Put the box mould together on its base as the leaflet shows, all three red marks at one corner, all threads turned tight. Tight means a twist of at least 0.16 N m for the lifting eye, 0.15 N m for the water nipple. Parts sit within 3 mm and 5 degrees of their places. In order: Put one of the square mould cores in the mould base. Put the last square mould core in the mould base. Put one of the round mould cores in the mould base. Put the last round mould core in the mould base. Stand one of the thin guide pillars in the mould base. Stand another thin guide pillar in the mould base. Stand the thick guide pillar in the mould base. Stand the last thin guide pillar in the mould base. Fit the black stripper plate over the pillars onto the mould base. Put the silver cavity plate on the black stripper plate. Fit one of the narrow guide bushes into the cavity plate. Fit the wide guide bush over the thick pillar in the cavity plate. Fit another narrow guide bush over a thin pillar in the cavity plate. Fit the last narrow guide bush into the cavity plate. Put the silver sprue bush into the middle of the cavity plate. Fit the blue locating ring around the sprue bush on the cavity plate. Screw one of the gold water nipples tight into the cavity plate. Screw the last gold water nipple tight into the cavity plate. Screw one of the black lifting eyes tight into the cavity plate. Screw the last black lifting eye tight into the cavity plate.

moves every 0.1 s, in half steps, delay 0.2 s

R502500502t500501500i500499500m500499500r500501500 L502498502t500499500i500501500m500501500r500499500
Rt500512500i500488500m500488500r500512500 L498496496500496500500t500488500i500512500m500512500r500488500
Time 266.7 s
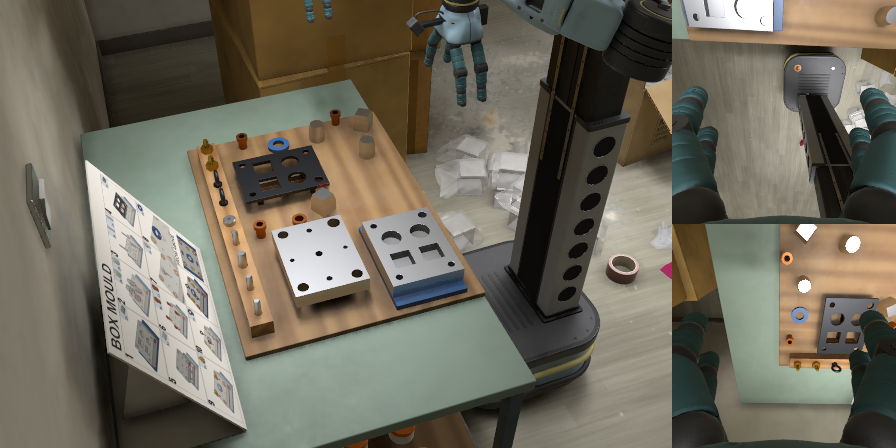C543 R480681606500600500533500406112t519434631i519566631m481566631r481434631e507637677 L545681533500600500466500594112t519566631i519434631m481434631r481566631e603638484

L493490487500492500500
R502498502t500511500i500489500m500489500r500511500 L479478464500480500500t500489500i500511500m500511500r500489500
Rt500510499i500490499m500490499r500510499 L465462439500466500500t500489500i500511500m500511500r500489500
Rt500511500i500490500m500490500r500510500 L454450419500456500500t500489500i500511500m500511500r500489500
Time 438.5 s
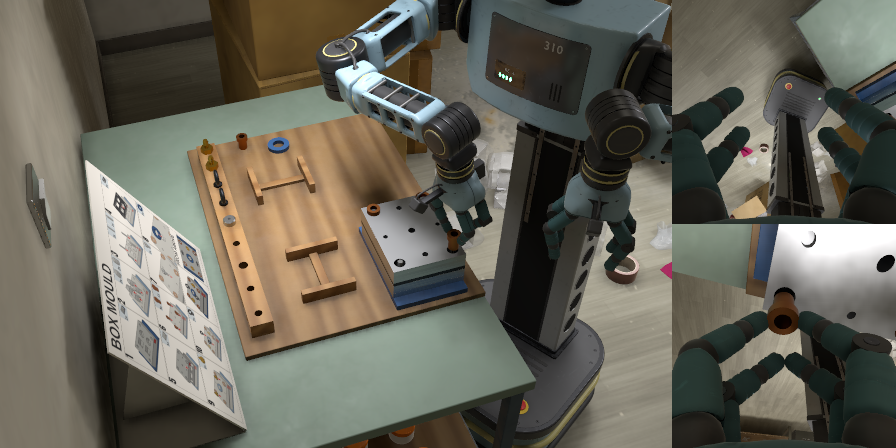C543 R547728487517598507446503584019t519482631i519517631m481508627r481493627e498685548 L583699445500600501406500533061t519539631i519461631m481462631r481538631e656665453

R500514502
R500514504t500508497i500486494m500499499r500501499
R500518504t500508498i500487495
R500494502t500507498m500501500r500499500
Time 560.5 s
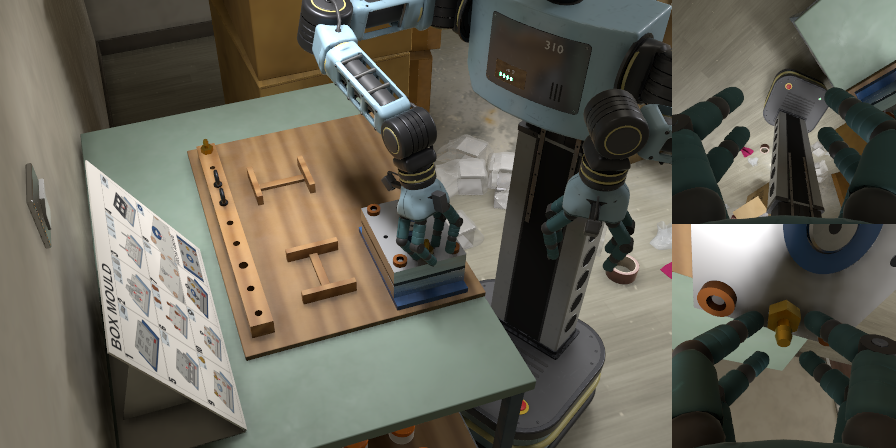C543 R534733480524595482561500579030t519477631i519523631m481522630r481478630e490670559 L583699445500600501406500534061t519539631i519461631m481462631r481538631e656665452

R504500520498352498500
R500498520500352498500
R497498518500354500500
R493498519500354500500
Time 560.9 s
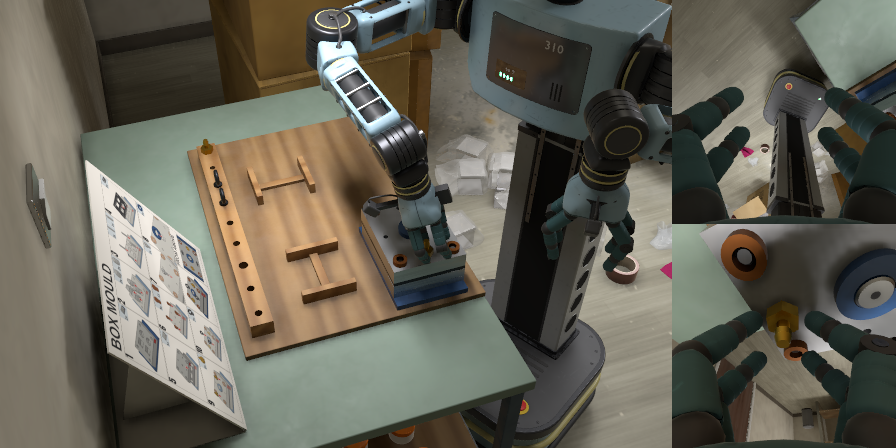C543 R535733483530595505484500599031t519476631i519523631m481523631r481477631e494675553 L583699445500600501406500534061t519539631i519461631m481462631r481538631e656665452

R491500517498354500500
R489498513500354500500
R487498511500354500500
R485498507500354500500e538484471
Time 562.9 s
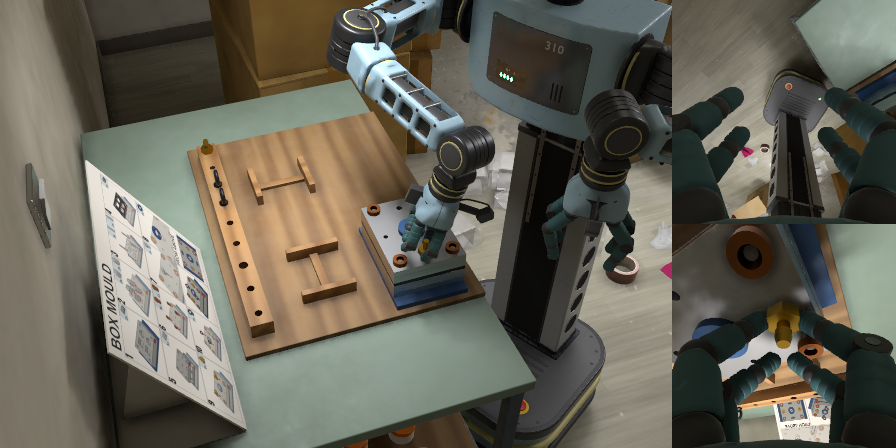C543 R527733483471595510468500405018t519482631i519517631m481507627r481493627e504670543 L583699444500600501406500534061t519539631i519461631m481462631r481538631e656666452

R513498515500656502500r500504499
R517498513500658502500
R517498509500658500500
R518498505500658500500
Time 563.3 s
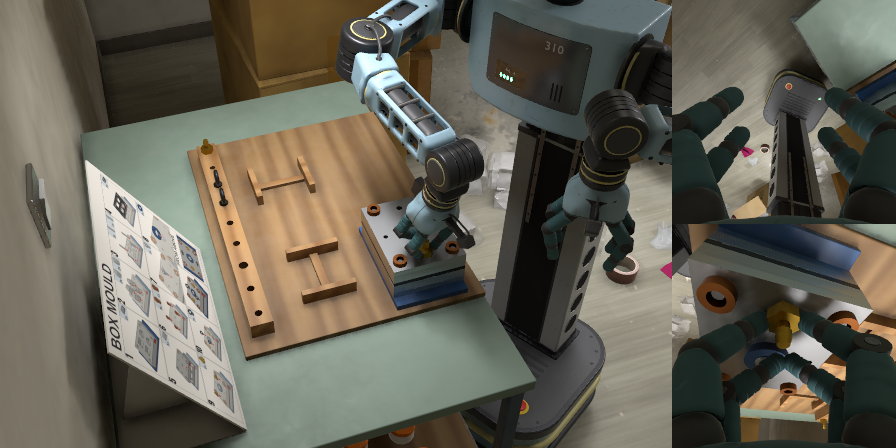C543 R529733486488595529408500462018t519483631i519517631m481507627r481494627e507673541 L583699444500600501406500534061t519539631i519461631m481462631r481538631e656666452

R518500501500658500500t500509497
R516500497500660500500
R513500493500660500500i500486495m500497499r500502499e455502542
R511498491500660498500m500498499
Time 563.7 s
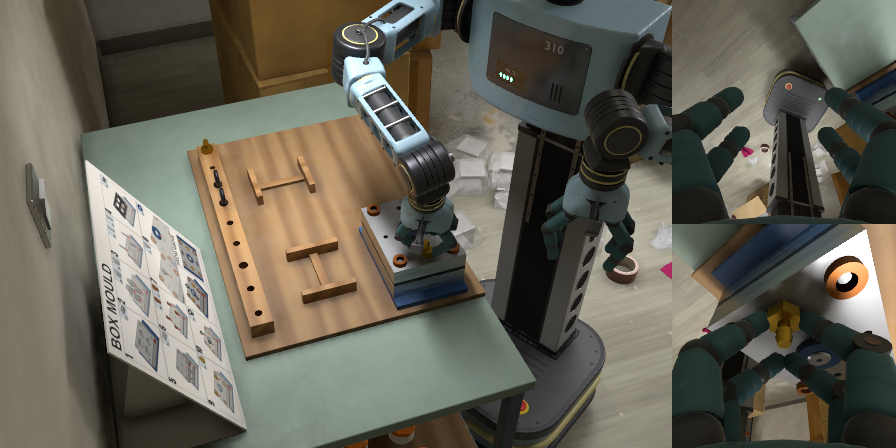C543 R533734486514595527412500547018t519483631i519517631m481507627r481494627e502676544 L583699445500600501406500534061t519539631i519461631m481462631r481538631e656666452

R509498487500658498500
R505498486500658498500i500487495r500502499
R501500486500658498500t500508497
R497500486500660498500
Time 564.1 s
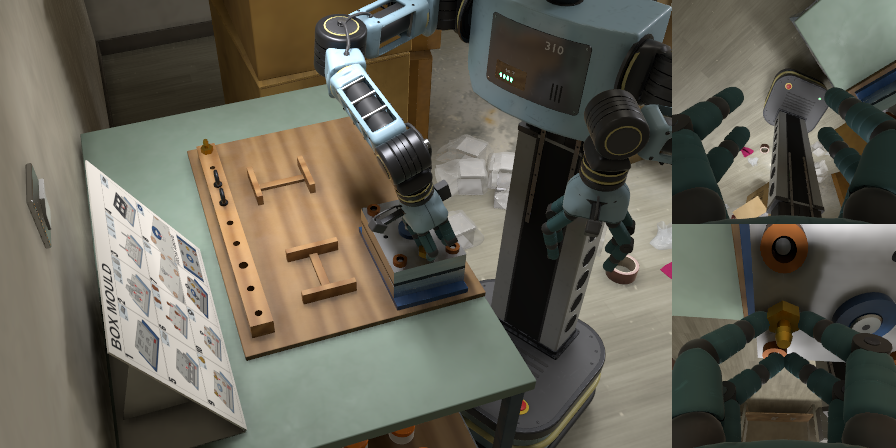C543 R535734483529595506481500598018t519483631i519517631m481507628r481493627e494675552 L583699445500600501406500534061t519539631i519461631m481462631r481538631e656666452

R493500487500660498500
R489500489500660498500
R487498491498658498500t500510497i500485495m500496499r500504499
R485498493498658498500
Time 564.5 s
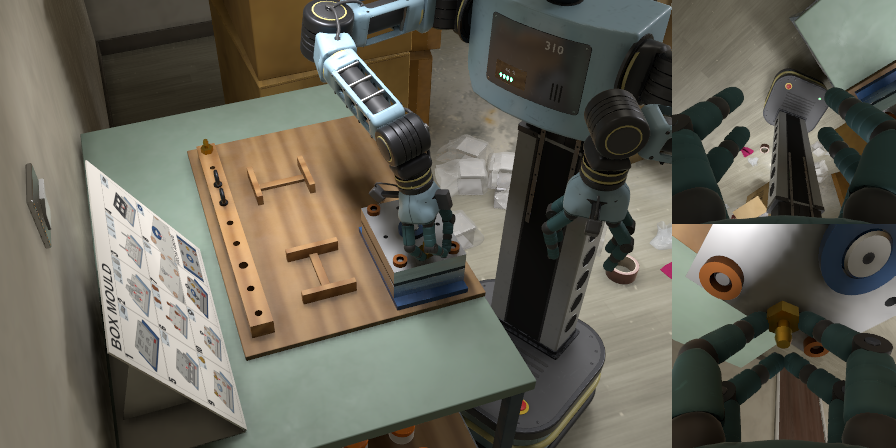C543 R534734479522596481565500576018t519483631i519517631m481507627r481493628e490670559 L583699445500600501406500534061t519539631i519461631m481462631r481538631e656666452

R484500497498658498500
R482500501498660498500m500497498r500503498e532450471
R482500505498652500500t500509497i500486495m500498498r500502498
R486500505498612500500t500508498i500488496m500499499r500501499
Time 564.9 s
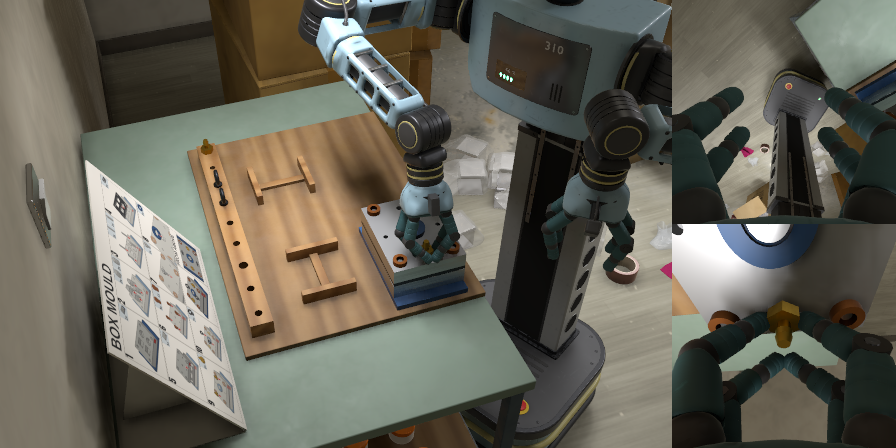C543 R531734478500595470600500499018t518483631i519517631m481506628r481494628e492662558 L583699445500600501406500534061t519539631i519461631m481462631r481538631e656666452

Ri500489496m500500499
R496500504i500488496m500499500
R498500504500508500500
Ri499488496r500501500
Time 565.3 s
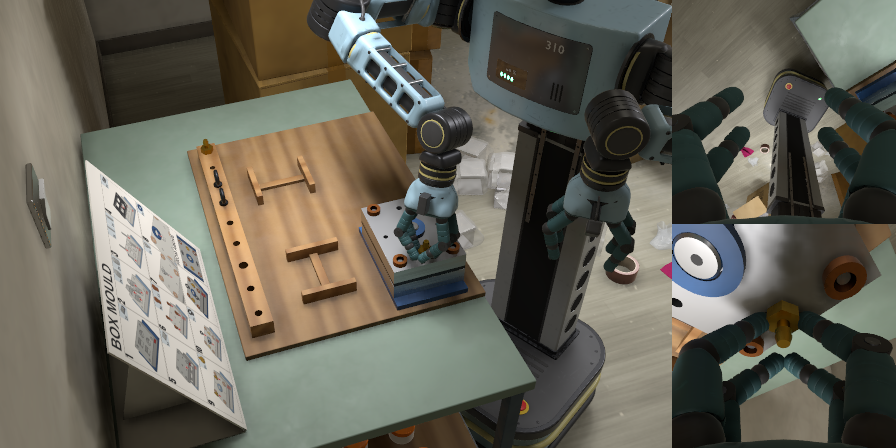C543 R529733478485595473588500453018t518483631i519517631m481507627r481493627e496659554 L583699445500600501406500534061t519539631i519461631m481462631r481538631e656666452

hold
Rt501506498i499489496m500501500r500499500
R500500502500498500500t500503499i500495498m500501500
R500500502500496500500t500501500i500501500m500500499r500501500
R502500502500480500500t500498500i500502500m500502500r500498500
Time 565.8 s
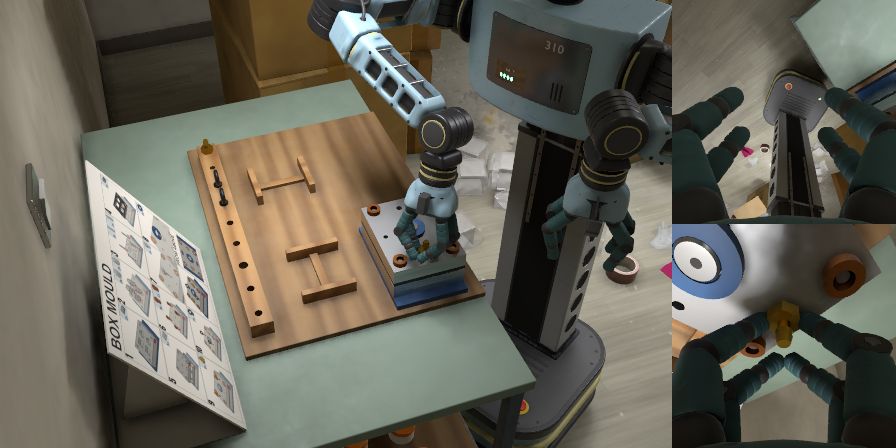C543 R529733479485595473588500452018t518483631i519517631m481508628r481492628e496659554 L583699445500600501406500534061t519539631i519461631m481462631r481538631e656666452

R504498500500454500500t500496500i500504500m500504500r500496500
R510498499500420500500t500493500i500506500m500510502r500490501
R512498501500390498500t500493500i500507500m500512503r500488503
R514496503498370498500t500497500i500505500m500511503r500489503
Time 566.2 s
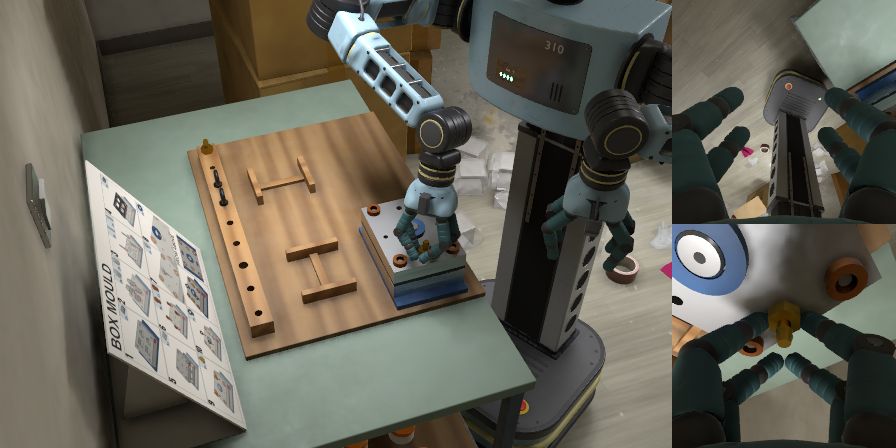C543 R529733478489595472594501465024t518480631i519520631m481510628r481490628e494660556 L583699445500600501406500534061t519539631i519461631m481462631r481538631e656666452

R514498505498360498500i500501500r500492502
R515498509498354498500i500498500m500504501
R515498511498352500500t500501500i500498500
R513498513498352500500m500502500
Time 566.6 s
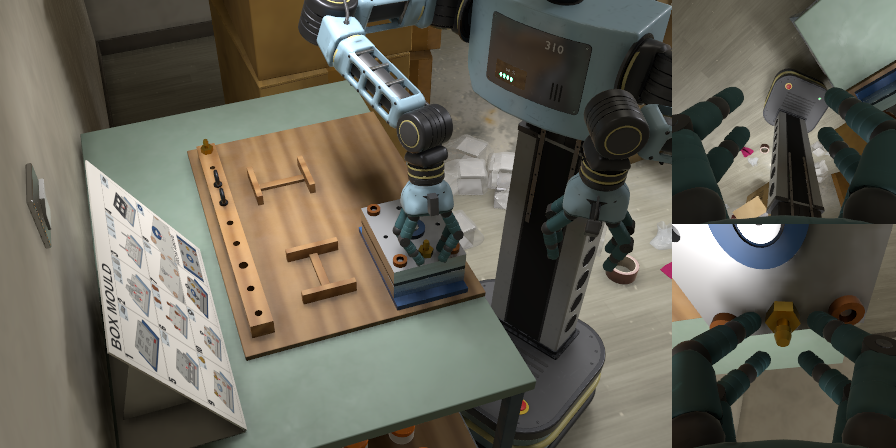C543 R532733478511595472594500534034t518476631i519525631m481521631r481479631e490666560 L583699445500600501406500534061t519539631i519461631m481462631r481538631e656666452

R511498515498352498500
R507500517498352498500r500499500
R504500520498352498500
R500500520498352498500
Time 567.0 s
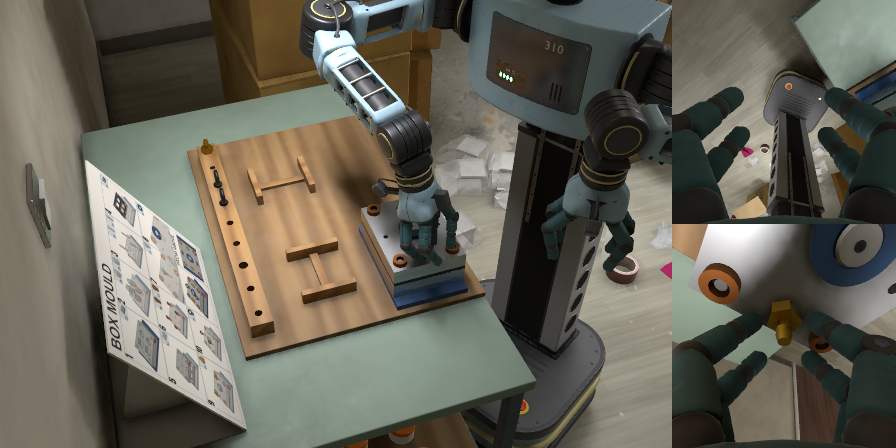C543 R534733480528595489539500592031t518476631i519524631m481523631r481477631e491673557 L583699445500600501406500534061t519539631i519461631m481462631r481538631e656666452

R498498520500352500500
R495498518500352500500
R491498517500352500500
R489498515500352500500
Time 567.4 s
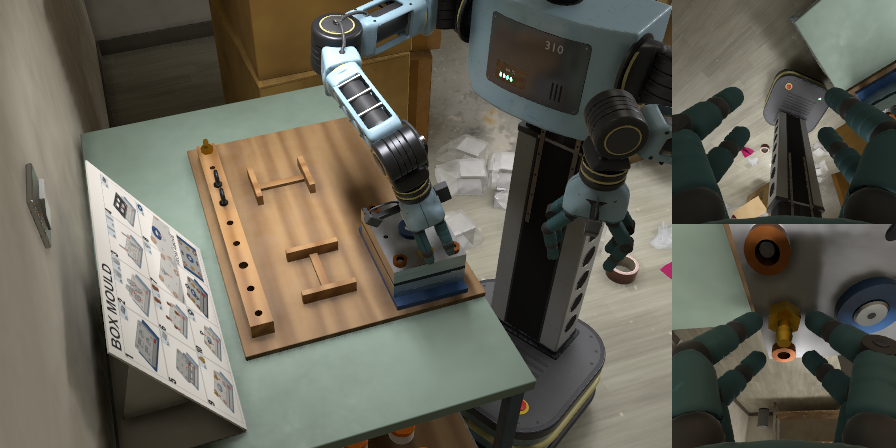C543 R534733484528595513458500591031t518476631i519524631m481524631r481476631e497676549 L583699445500600501406500534061t519539631i519461631m481462631r481538631e656666452

R485500513500352500500e543488465
R485498509500354500500e538486471
R482498505500354500500e530482478
R484498501500354500500
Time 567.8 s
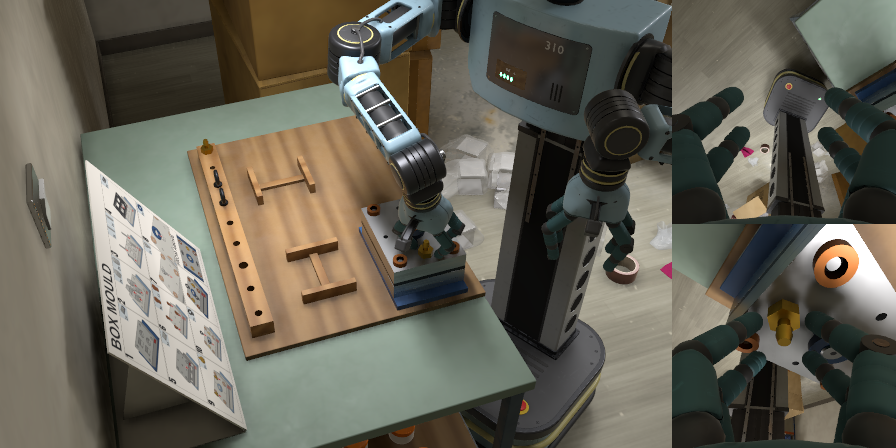C543 R532733486510595529405500531031t518476631i519524631m481524631r481476631e504675542 L583699444500600501406500534061t519539631i519461631m481462631r481538631e656665452

R484498497500352500500
R486500495500352500500
R487498493500352500500
R489500491500354500500t500503500i500497500m500497500r500502500
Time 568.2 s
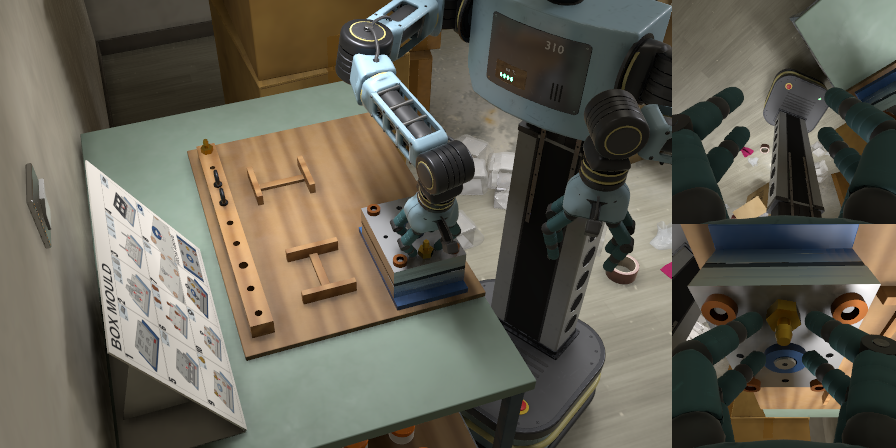C543 R529733486485595527413501451031t518476631i519524631m481524631r481476631e507672541 L583699444500600501406500534061t519539631i519461631m481462631r481538631e656665452

R493500489498354500500t500506498i500492498m500492498r500508498
R495500488500372500500t500505500i500495500m500496500r500504500
R499500492500404500500t500505500i500496500m500496500r500504500
R500500496500442500500t500498501i500502501m500498501r500502501
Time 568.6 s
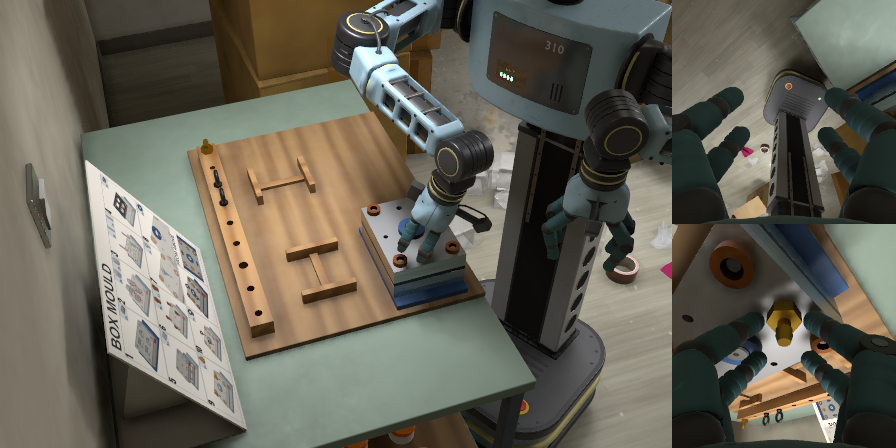C543 R527733483470595507476500403024t518480631i519520631m481520630r481480630e503669544 L583699445500600501406500534061t519539631i519461631m481462631r481538631e656665452

R500500500500476500500m500497501r500503501
R500500504500514500500t500503499i500496499m500498500r500502500
R501500510500556500500t500508498i500490497m500493498r500507498
R501500514500596500500t500511496i500485495m500489495r500511495
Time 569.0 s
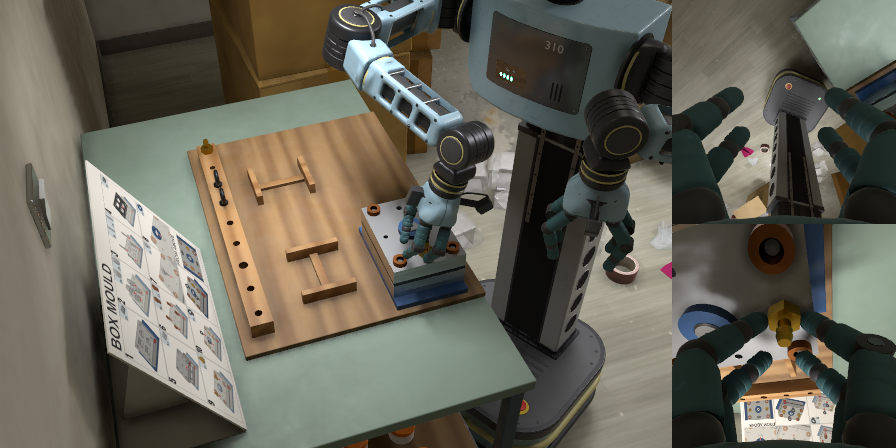C543 R527733482469595497509500400025t518479631i519520631m481517631r481483631e501668546 L583699445500600501406500534061t519539631i519461631m481462631r481538631e656665452

R503500518500626500500t500510496i500486495m500489495r500511495
R507498517500646500500i500486495
R511498517500654500500
R515498515500658502500
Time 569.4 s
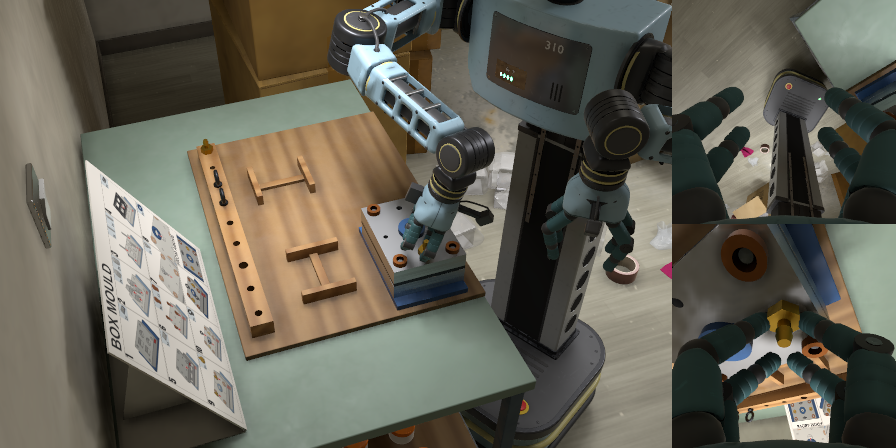C543 R527734484473595513458500409018t518483630i519518630m481507627r481492627e505671542 L583699445500600501406500534061t519539631i519461631m481462631r481538631e656665452

R517498511500658502500r500502500
R519498507500658502500
R518498505500658500500
R518498501500658500500e470510524
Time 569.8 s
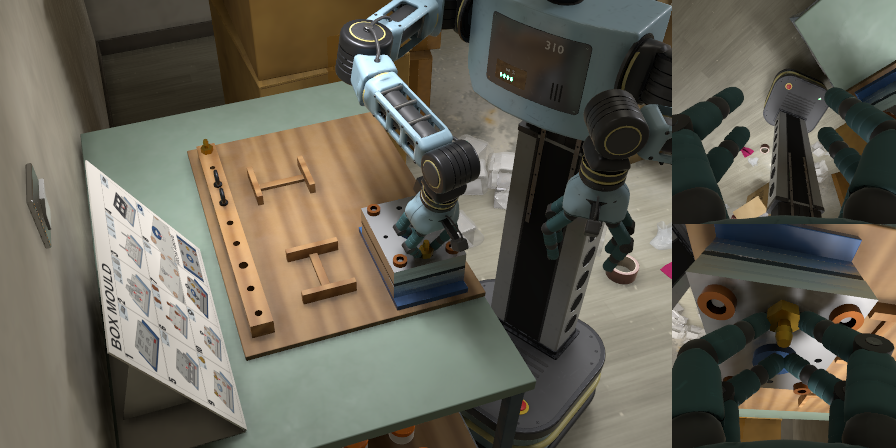C543 R530734486492595530403500475018t518483630i519518630m481507627r481493627e506674541 L583699444500600501406500534061t519539631i519461631m481462631r481538631e656665452

R516498497500658498500e460506533
R513498493500660498500e453502544
R511498489500660498500
R507498487500660498500
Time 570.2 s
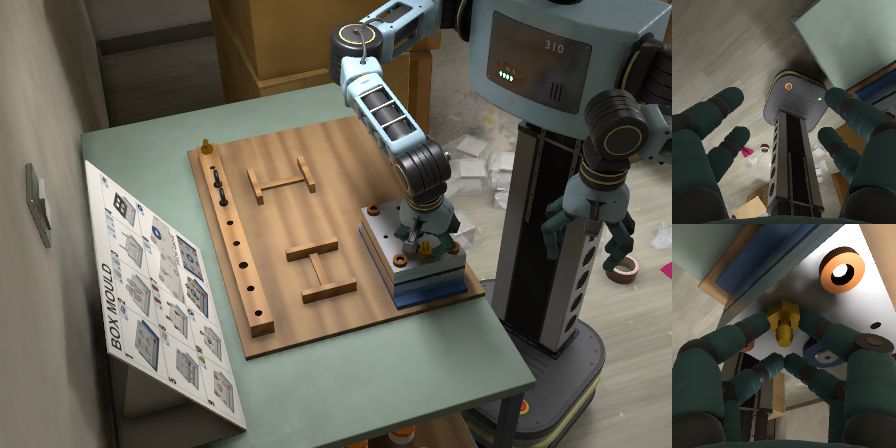C543 R533734485518595525419500559018t518483630i519518631m481507627r481493627e500675546 L583699444500600501406500534061t519539631i519461631m481462631r481538631e656665452

R505498486500658498500
R501498486500658498500
R497500486500660498500
R493500487500660498500
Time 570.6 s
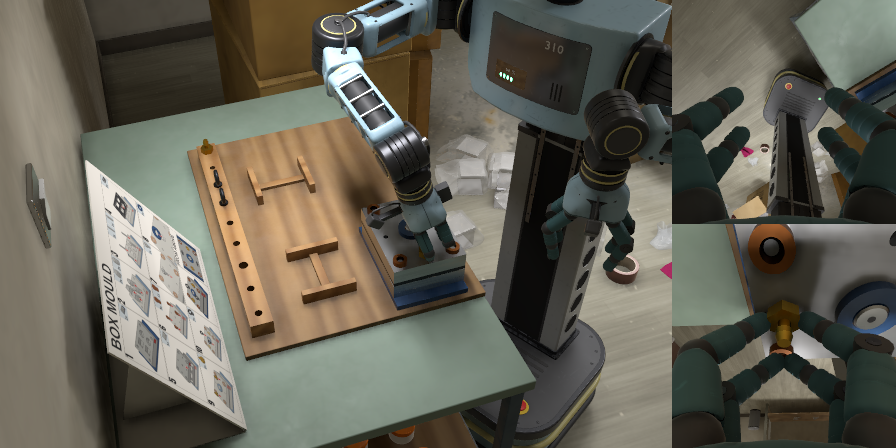C543 R535734482530595501495500600018t518483630i519518630m481507627r481493627e492674555 L583699445500600501406500534061t519539631i519461631m481462631r481538631e656666452

R489500489500660498500
R487498491498658498500e499450512
R484498495498658498500e512446497
R484500499498658500500
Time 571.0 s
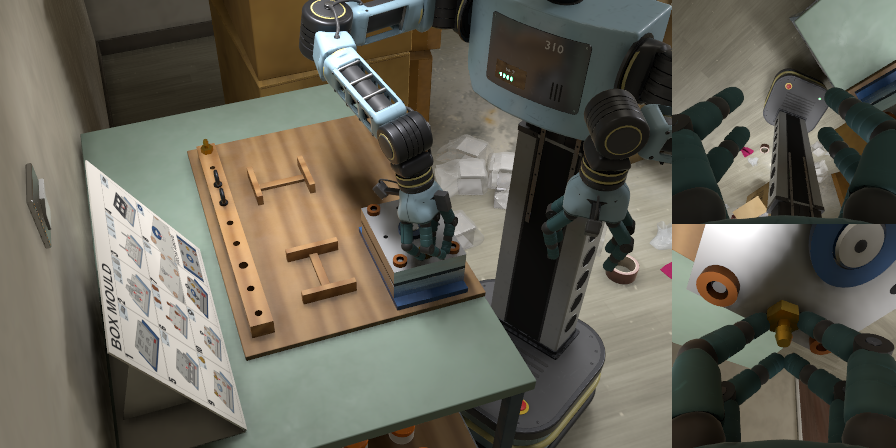C543 R534734479520595478574500567018t518483630i519517630m481507627r481493627e490669560 L583699445500600501406500534061t519539631i519461631m481462631r481538631e656665452

R482500501500660500500
R484500505498634500500
R490500505498586500500
R494500504498542500500
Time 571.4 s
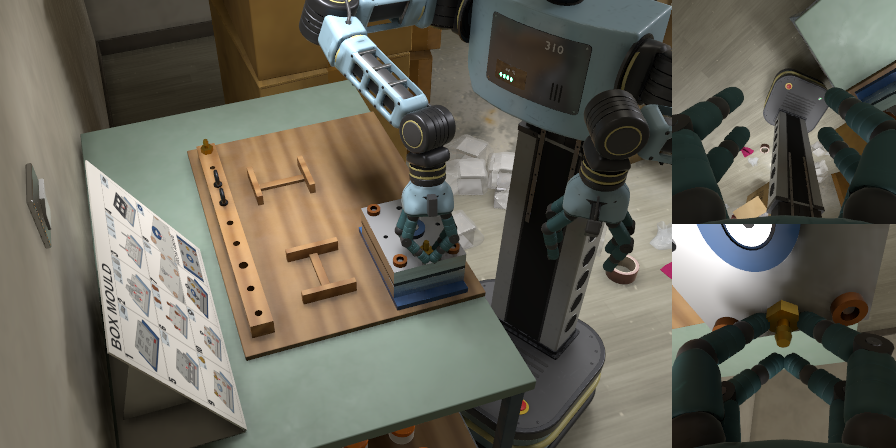C543 R530734478496595470599500486018t518483630i519517630m481507627r481493627e494661556 L583699444500600501406500534061t519539631i519461631m481462631r481538631e656666452

hold
hold
hold
R500500502500496500500t501507498i500490497m500499500r500501499
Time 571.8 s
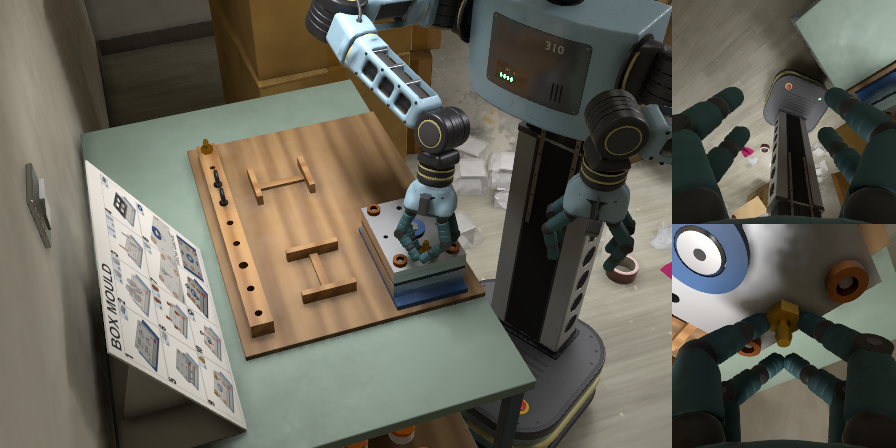C543 R529734478488595472592500460018t518483630i519517630m481507627r481493627e495660555 L583699445500600501406500534061t519539631i519461631m481462631r481538631e656666452

R500500502500490500500t500502499i500497499
R504498502500466500500t500499500i500501500m500501500r500499500
R508498501500438500500t500497500i500503500m500503500r500497500
R510496503500406500500t500495500i500504500m500505500r500495501
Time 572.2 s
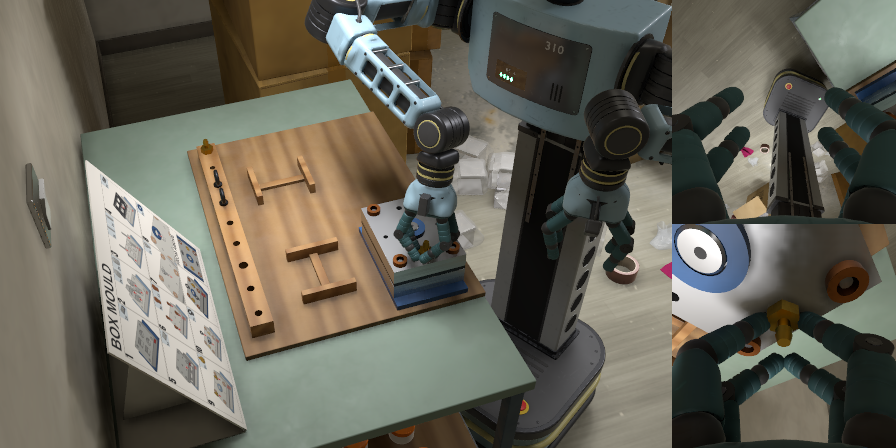C543 R529734478490595471594500465020t518482630i519518630m481507627r481493627e494661556 L583699445500600501406500534061t519539631i519461631m481462631r481538631e656666452

R514496503498380500500i500504500
R514496505498364500500t500498500i500502500m500504501r500495501
R515498507498356500500i500501500m500508502r500491502
R513500511498354500500i500501500m500509503r500490502
